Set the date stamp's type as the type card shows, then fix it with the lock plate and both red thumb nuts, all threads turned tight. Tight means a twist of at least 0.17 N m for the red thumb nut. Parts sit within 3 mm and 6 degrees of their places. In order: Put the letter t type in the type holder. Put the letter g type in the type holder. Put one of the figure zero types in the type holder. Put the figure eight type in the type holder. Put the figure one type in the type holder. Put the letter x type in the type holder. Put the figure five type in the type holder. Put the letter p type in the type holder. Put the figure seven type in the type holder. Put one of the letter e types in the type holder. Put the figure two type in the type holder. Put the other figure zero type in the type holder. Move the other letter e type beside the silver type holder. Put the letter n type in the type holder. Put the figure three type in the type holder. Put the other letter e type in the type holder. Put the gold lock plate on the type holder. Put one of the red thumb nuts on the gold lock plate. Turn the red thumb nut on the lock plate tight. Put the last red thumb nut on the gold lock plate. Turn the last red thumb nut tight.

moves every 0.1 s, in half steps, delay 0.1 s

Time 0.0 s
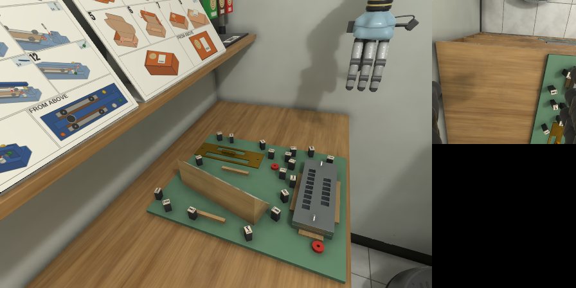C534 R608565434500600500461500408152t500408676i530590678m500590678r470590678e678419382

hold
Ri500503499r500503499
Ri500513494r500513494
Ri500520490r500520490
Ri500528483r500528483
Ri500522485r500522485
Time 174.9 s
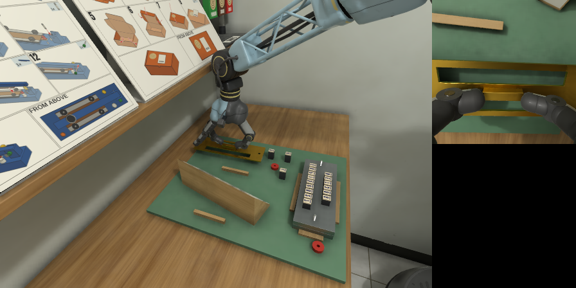C534 R502611415493600503406493533041t500466659i530609669m500530661r470607670e584493342

R534438466505420494500e528418478
R539464465507414492500t500514493i500503498m500479489r500497502e525432486
R539484465507412492500e523442490
R539496462505412494500t500515493i500502499m500477488r500497501e524448494
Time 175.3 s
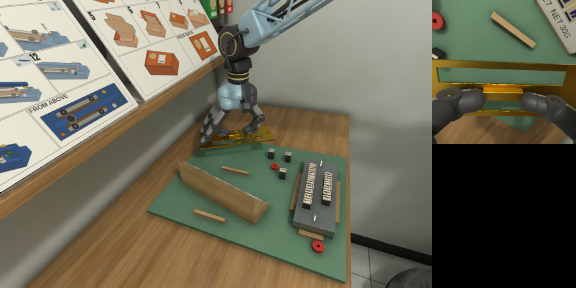C534 R509598408494600504404496472041t500466659i530610669m500530661r470604672e591473337

R537496463505412494500e524450499
R539496465504412492500t500516492i500499501m500476487r500497501e524454502
R539494465504412492500e525454503
R539496465504412492500t500517492i500498501m500475487r500497502e526456508
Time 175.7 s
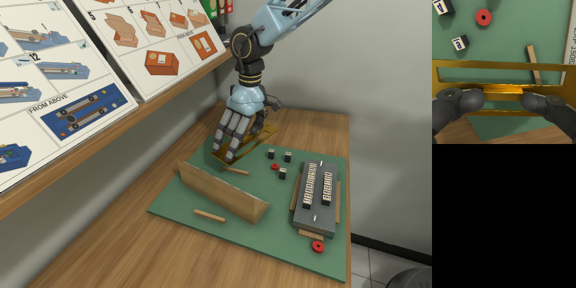C534 R517598400496600505440501420040t500466660i530611668m500530661r470600673e596463337

R539496465502412493500m500474486r500497502e527458509
R539496465502414493500t500518491m500473485r500497502e529458511
R537496463502414493500e530460512
R537496463502412493500i500503498r500497501
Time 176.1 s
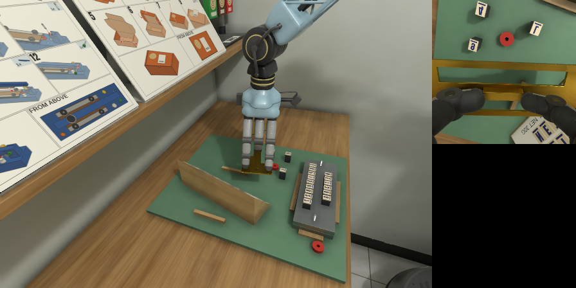C534 R525598393497600505499505400040t500466660i530604672m500530661r470598675e602455339

R537496463502412493500e522468496
R537496463502412493500e517474482
R537496463501414492500e513476475
R537496463501414492500e513478475
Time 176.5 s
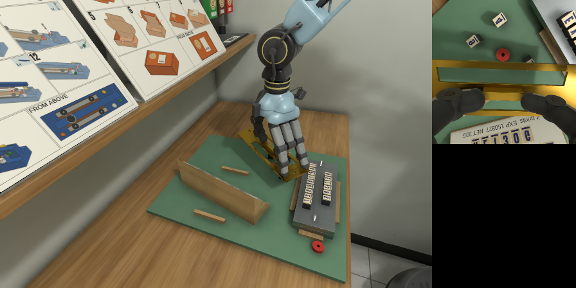C534 R532598385498600506559506419040t500466660i530604673m500530661r470596676e606449337

R539496465501412492500e513478475
R539496465501412492500e515478473
R539496465501412492500e515480473
R539496465501414492500e515480473
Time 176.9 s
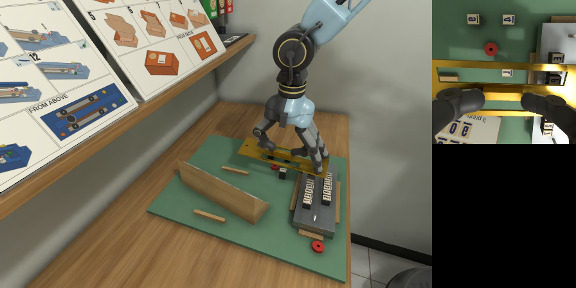C534 R539598379500600506593502462040t500466660i530604673m500530661r470596676e608445333

R537496463499412493500e515480473
R537496463499412493500e516482475
R537496463500414490500e516482475
R539496465500414490500e516482475
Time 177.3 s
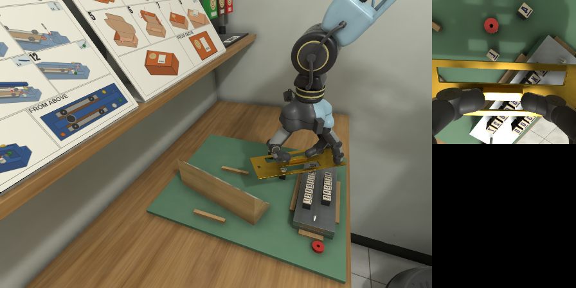C534 R548598371501600507595497532040t500466660i530604673m500529661r470596676e613440327

R539496465498414491500e513484475
R537500466498416491500e513486477
R531506471498428491500e507492479
R524520476498446494500e497506482
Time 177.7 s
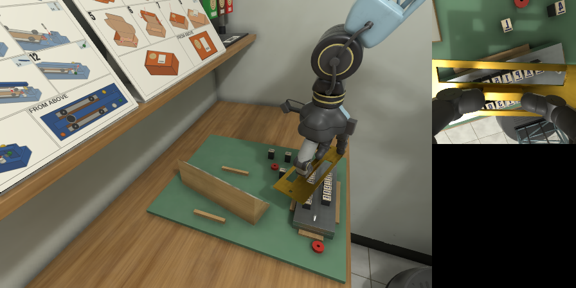C534 R556598364503600508559492580040t500466660i530604673m500529661r470596676e615437322

R515528486499466496500e488514484
R508524494500484497500e485516487
R503514498e488512491
Re495506494
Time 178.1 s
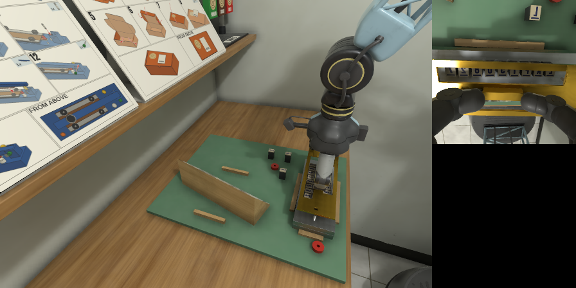C534 R558603361504600508540491591040t500466660i530604673m500529661r470596676e613440320

R501500502500500500500
hold
hold
R500496500498500501500
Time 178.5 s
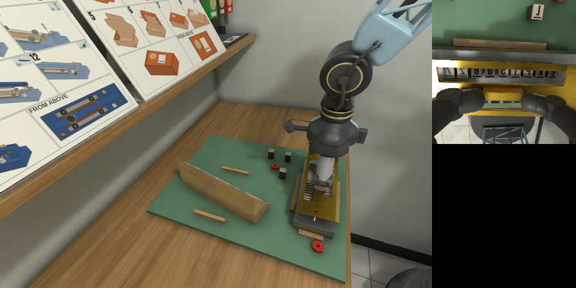C534 R558604361504600508540491591040t500466660i530604673m500529661r470596676e612441320

R501498502492500503500e503496520
R502500503491500505500e502498526
R502504503
R502508499
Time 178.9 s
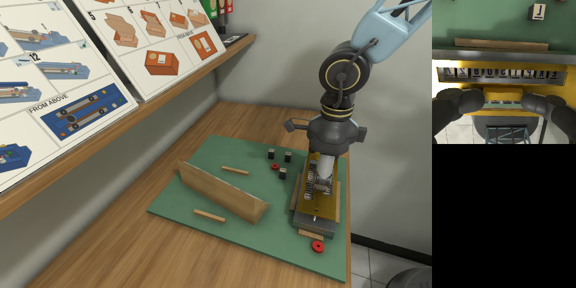C534 R559605362502600504540496591040t500466660i530605673m500530661r470596676e612440323

R502508499e492510496
R501508502e491510492
R500506503e491510489
R500506500e491510489
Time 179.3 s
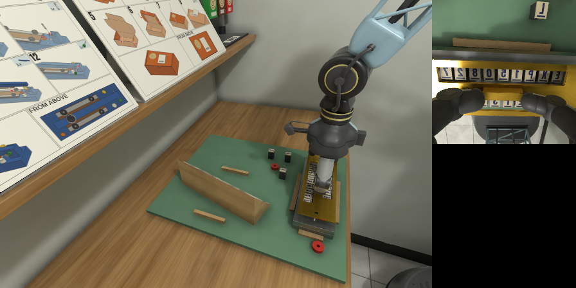C534 R559607362502600503540496591040t500466660i530605673m500529661r470596676e611442322

R500506500e491510489
R500508500e491512489
R500508500e490512487
R502508499e490512487
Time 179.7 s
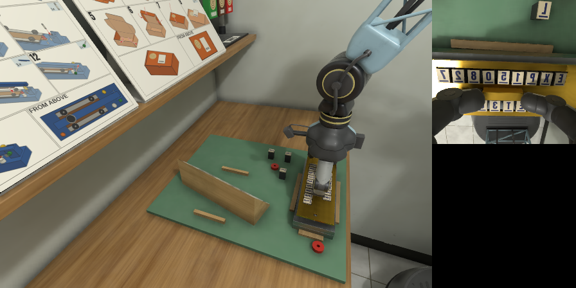C534 R559610362502600503540496591040t500466660i530605672m500529661r470596676e608445320

R500506500e491512489
R502508499e491512489
R500508500e491514489
R502506499e492512486
